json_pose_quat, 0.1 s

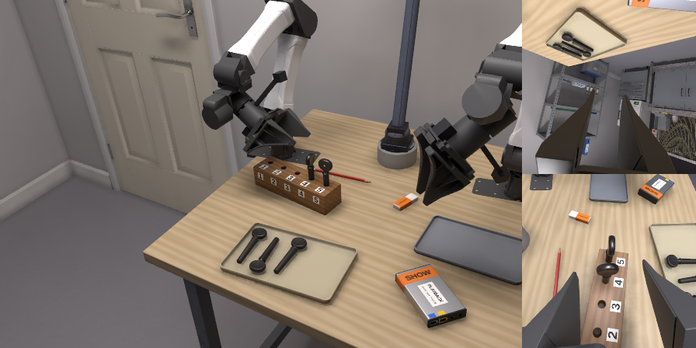R 220 -170 163, 16 81 -56, 97 -2 25, 75. L 394 155 192, 41 -65 -64, 85 53 0, 32. Camera 1205 306 779, -72 -43 -54, -45 89 -11
{"right": {"position": [0.220, -0.170, 0.163], "rotation": [0.239, -0.591, -0.657, -0.402], "gripper": 0.075}, "left": {"position": [0.394, 0.155, 0.192], "rotation": [0.371, 0.440, 0.791, -0.207], "gripper": 0.032}}

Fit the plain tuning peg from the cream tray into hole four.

{"right": {"position": [0.219, -0.180, 0.191], "rotation": [0.238, -0.590, -0.656, -0.406]}}
